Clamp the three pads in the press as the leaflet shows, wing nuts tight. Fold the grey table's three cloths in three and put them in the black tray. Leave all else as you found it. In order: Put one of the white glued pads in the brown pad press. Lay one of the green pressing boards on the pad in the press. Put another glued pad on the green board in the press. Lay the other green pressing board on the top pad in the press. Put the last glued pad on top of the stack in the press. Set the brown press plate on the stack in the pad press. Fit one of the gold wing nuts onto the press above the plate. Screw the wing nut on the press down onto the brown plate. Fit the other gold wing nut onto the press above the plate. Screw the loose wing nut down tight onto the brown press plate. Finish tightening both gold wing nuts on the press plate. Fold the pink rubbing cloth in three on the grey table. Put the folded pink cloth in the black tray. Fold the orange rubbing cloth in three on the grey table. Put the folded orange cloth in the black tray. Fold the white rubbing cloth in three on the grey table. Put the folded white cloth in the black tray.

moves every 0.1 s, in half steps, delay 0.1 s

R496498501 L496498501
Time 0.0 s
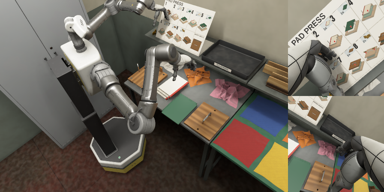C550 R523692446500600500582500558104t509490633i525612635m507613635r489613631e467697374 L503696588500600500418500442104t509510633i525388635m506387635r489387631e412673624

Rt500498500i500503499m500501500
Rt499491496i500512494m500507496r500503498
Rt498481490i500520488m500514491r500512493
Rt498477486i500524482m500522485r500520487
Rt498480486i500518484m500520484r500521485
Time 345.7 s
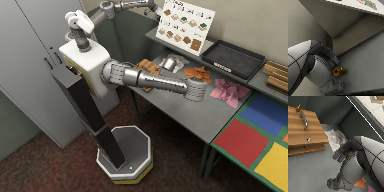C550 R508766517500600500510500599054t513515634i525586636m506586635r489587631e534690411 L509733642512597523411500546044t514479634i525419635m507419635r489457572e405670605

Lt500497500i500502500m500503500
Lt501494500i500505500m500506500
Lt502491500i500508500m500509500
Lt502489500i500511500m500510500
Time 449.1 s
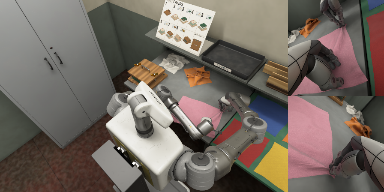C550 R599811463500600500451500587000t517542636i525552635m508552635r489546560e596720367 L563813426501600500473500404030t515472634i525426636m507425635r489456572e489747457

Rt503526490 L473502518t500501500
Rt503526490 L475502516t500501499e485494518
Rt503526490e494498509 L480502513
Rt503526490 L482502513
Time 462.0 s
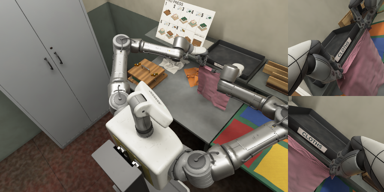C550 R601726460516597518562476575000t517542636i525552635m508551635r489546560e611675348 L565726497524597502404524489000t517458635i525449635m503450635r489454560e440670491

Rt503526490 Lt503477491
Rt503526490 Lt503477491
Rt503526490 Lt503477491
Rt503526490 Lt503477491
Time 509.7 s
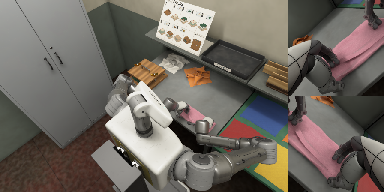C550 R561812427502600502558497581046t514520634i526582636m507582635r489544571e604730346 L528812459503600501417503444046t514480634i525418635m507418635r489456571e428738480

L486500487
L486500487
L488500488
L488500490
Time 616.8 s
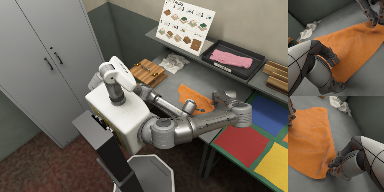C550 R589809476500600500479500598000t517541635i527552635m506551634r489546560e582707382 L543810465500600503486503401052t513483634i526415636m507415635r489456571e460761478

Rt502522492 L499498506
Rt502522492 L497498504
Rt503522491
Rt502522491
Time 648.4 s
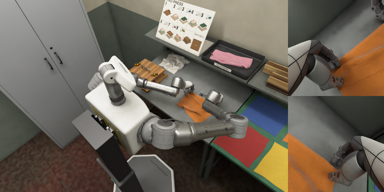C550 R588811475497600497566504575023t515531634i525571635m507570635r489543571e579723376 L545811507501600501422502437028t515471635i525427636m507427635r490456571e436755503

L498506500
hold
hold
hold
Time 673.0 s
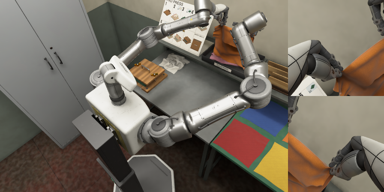C550 R625673488518595524556470577000t517542635i526555636m507555635r489547560e581654370 L591671519524596516421529447000t518454635i526444636m507446634r489453560e479670504

R519544521505500497500t503523491 L517546521503500494500t503478491
R520540524505500497500t503523491 L518540523503500494500t503478491
R522538524505500497500t503523491 L522538524503500494500t503478491
R522536524507500495500t503523491 L524538526503500494500t503478491
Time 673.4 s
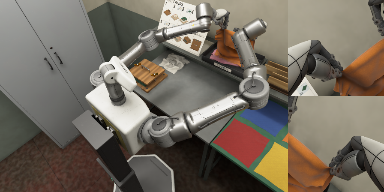C550 R630683493520594527555466577000t517542635i526555636m507554635r489547560e582660375 L597681524528594519422534447000t518454635i526444636m507446634r489453560e480677504

R522536526507500495500t503523491 L524536526505500495500t503478491
R522536524t503523491 L524536528505500495500t503478491
R520534526505500497500t503523491 L524534526503500494500t503478491
R521532522505502495500t503523491 L522534526503500494500t503478491
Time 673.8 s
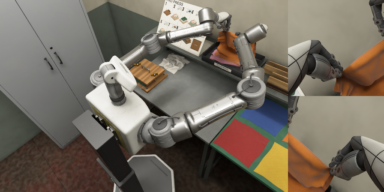C550 R636691499521593531554463575000t517542635i526555636m507554635r489547560e582667380 L603689530530593521423537448000t518454635i526444636m507446634r489453560e483681501

R517530521505500495500t503523491 L518530523503500494500t503478491
R515528517505500497500t503523491 L515528521503498494500t503478491
R512526514t503523491 L513524516t503478491
R508520512503500496500t503523491 L512522514503500496500t503478491
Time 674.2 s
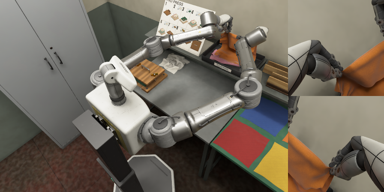C550 R640698503523592533554460574000t517542635i526555636m507554635r489547560e582672384 L608696535533592522424540448000t518454635i526444636m507446634r489453560e486684497

R506516511503500496500t503523491 L508518512t503478491
R505516509t503523491 L504516511503500496500t503478491
R503510507t503523491e491508519 L501508508t503478491
Rt503523491 Lt503478491
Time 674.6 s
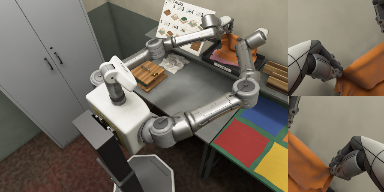C550 R642701505524591534553458574000t517542635i526555636m507554635r489547560e581674387 L610699538534591523425542449000t518454635i526444636m507446634r489453560e488685495

Rt503523491 Lt503478491
Rt503523491 L492498497t503478491
Rt503523491 Lt503478491
Rt503523491 Lt503478491
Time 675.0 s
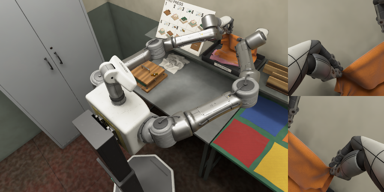C550 R643701505525591534553458574000t517542635i526555636m507554635r489547560e581674387 L610699538535591524425542449000t518454635i526444636m507446634r489453560e488685495

Rt503523491 Lt503478491
Rt503523491 L492500497t503478491
R494498499t503523491 Lt503478491
Rt503523491 Lt503478491
Rt503523491 Lt503478491
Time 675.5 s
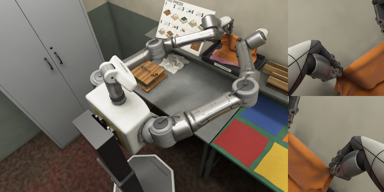C550 R643701505525591534553458574000t517542635i526555636m507554635r489547560e581674387 L610699538535591524425542449000t518454635i526444636m507446634r489453560e488686495

Rt503523491 Lt503478491
Rt503523491 Lt503478491
Rt503523491 Lt503478491
R496500501502500500500t503523491 L496500499t503478491
R503506507502500498500t503523491 L501508504t503478491
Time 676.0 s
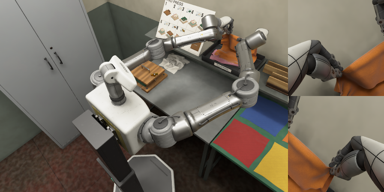C550 R643701505524591534553458574000t517542635i526555636m507554635r489547560e581674387 L611699538535591524425542449000t518454635i526444636m507446634r489453560e488685494

R509512510t503523491 L507514509500500498500t503478491
R509516510502500498500t503523491 L504520511503500496500t503478491
R501520506t503523491 L499522506t503478491
R490524496500500500500t503523491 L487526496500500500500t503478491
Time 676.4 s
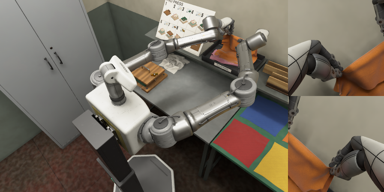C550 R645705507525590535553457573000t517542635i526555636m507554635r489547560e580677390 L613704540536590524425543449000t518454635i526444636m507446634r489453560e491687491

R482524487498500502500t503523491 L478526486498500502500t503478491
R475520480496500501500t503523491 L471522479497500504500t503478491
R471514479496500501500t503523491 L470516475497500504500t503477491
R470512475495500503500t503523491 L468512472497500504500t503477491e480516525
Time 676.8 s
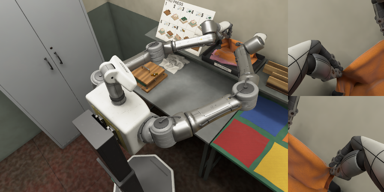C550 R641710504524591533553459574000t517542635i526555636m507554635r489547560e583679385 L609708536534591523425541449000t518454635i526444636m507446634r489453560e486692498

R470512475t503523491 L468512472495500505500t503478491e480510521
R472512475495500503500t503523491 L470514475495500505500t503478491
R472516475493500505500t503523491 L471516477495500507500t503478491
R473518477493500505500t503523491e502496486 L473518477495502507500t503478491
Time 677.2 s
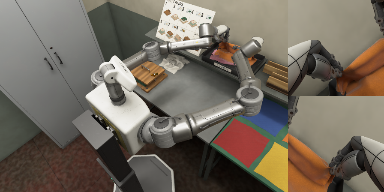C550 R636713499522593530554462575000t517542635i526555636m507554635r489547560e585679379 L604712531531593521423537448000t518454635i526444636m507446634r489453560e481695503

R473518479493500505500t503523491 L471518477495502507500t503478491
R473518479493500505500t503523491 L471520477495500507500t503478491
R473520479493500505500t503523491 L473518477t503478491
R475520478495500505500t503523491 L475522480497500506500t503478491
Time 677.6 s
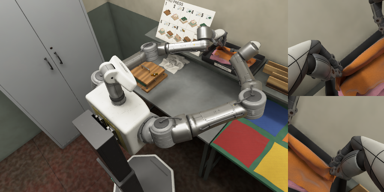C550 R631717494519595526555467577000t517542635i526555636m507554635r489547560e586679374 L598716526527595518422532447000t518454635i526444636m507446634r489453560e478699506

R477520480495500505500t503523491 L477522480497500508500t503478491
R477520482495498503500t503523491 L477522480495500507500t503478491
R478520484493498503500t503523491 L479520482495500505500t503478491
R482518485495500503500t503523491 L480520486497500504500t503478491
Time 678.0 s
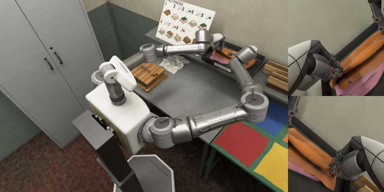C550 R627722490517596523556472578000t517542635i526555636m507554635r489547560e586680371 L594721522523596516421528446000t518454635i526444636m507446634r489453560e475702507

R484516489495500503500t503523491 L484518487497500504500t503478491
R486514489495500503500t503523491 L486516489497500506500t503478491
R487512492t503523491 L489514492t503478491
R489510492498500502500t503523491 L489512492497500504500t502478491
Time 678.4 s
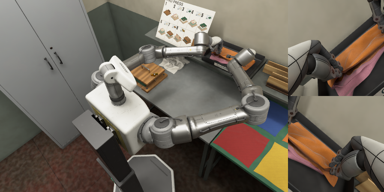C550 R625726488515597520557475579000t517542635i526555636m507554635r489547560e587681369 L592725520520597514420525445000t518454635i526444636m507446634r489453560e474704508

R491508494498500502500t503523491 L491510494t502478491
Rt503523491 Lt502479491
Rt503523491 Lt502478491
Rt503523491 Lt502478491
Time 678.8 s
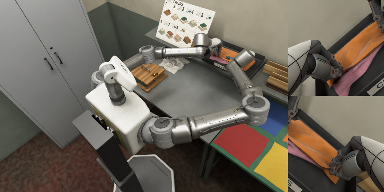C550 R624727487514597519557476579000t517542635i526555636m507554635r489547560e587681369 L591727519519597513420523445000t518454635i526443637m507446634r489453560e474705508

Rt503523491 Lt502478491
Rt503523491 Lt502478491
Rt503523491 Lt502478491
Rt503523491 L498496500t502478491
Rt503523491 Lt502478491e502490498
Rt503523491 Lt502478491
Rt503523491 Lt502478491
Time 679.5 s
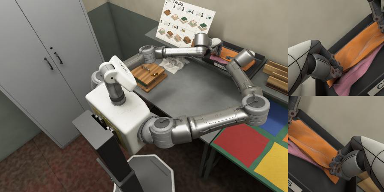C550 R624727487514597519557476579000t517542635i526555636m507554635r489547560e587681369 L592726519519597513420523445000t518454635i526443637m507446634r489453560e474703508

Rt503523491 Lt502478491
Rt503523491 Lt502478491
R496500499t502517493i498493497m500495496r500499502 Lt501485493i497510496m499504497r500501501
R496502499t500504497i500505500m500505499r500497506 Lt499500498i499499499m500494500r500503506
R494504499t499492499i500513501m500513500r500498506 L496500499t498512499i499495498m500486501r500502507
R494504499t498489500i499511499m500514501r500497508 Lt498515500i500486500m500484502r500500507
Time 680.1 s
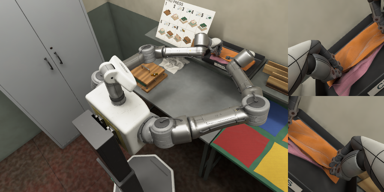C550 R624728487514597519557476579000t517543634i526558636m507558634r489545564e587681369 L592726519519597513420523445000t518455634i526442636m507443633r489455564e474704508

R496502499t498488501i500511499m500511501r500499506 Lt498515500i500486499r500501506
Ri500505499m500504500 Lt499507500i500492500
R496496499t500498500i501502500m500501500 L496496499t500501500i500499500m500499500
R496494499 L496494499
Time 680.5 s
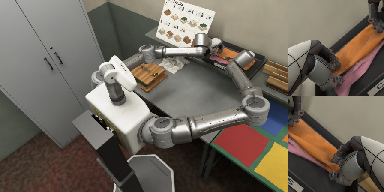C550 R624728487514597520557476579023t515531634i525570635m507570635r489543571e587682369 L592727519519597513420523445024t515470634i526429635m507430635r489456571e474704508

R496490499 L496490499
R496488499 L496488499
R496488499
hold
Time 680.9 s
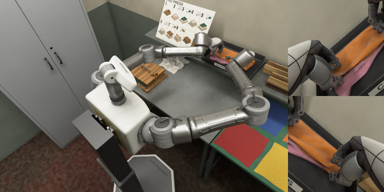C550 R624727487514597519557476579023t515531634i526570635m507570635r489543571e587681369 L592725519519597513420523445022t515468634i526430636m507430635r489457571e474703508

L496498501
hold
hold
R496486499e498490512 L496486499
R496470499e496478510 L496472499
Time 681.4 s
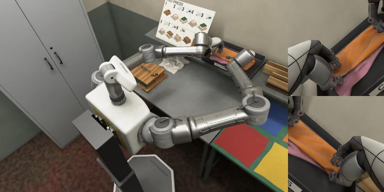C550 R624726487514597519557476579023t515531634i526570635m507570635r489543571e587680369 L592725519519597513420523445022t515468634i526430636m507430635r489457571e474702508

R494454497498500502500 L494458499498500502500
R491448494 L492452497
R484440485495500503500 L483444491497500504500
R477436470493500505500 L468444484497500508500
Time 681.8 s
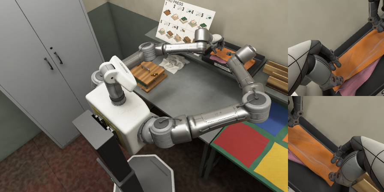C550 R624718486513597518557478579023t515531634i526570635m507570635r489543571e586673368 L591717519518598512420522445022t515468634i526430636m507430635r489457571e475697509

R469444456493500505500 L455448478495500507500
R464460447493500505500 L448464473495500507500
R465476445491500505500 L444476472495500507500
R465482445491500505500 L442484472495502507500
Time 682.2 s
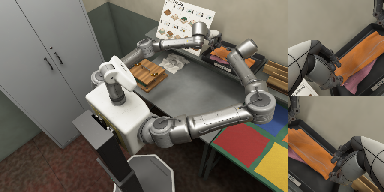C550 R619709479510598515558482580023t515531634i526570635m507570635r489543571e586668361 L584709515514599510419517444022t515468634i526430636m507430635r489457571e472694511

R465490445493500505500e496480461 L442490472495500507500e474496520
R467492446493500505500 L442494472497500508500
R468494448 L442494472497500508500
R470494450495500503500 L445494475
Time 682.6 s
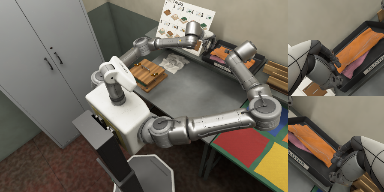C550 R611706466507599510558488580023t515531634i526570635m507570635r489543571e585663349 L571706508510599507418512444022t515468634i526430636m507430635r489457571e465694517

R473498455495500503500 L451496478497500506500
R476498461495500503500 L457500481495500505500
R484498477 L472500487
R491498490 L487500494
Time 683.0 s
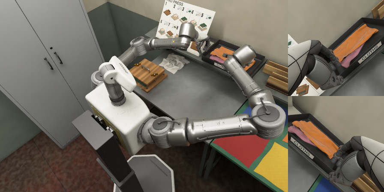C550 R607706457506600508558491581023t515531634i526570635m507570635r489543571e584662342 L562706503507600505418509444022t515468634i526430636m507430635r489457571e461695519

hold
hold
hold
B500505501
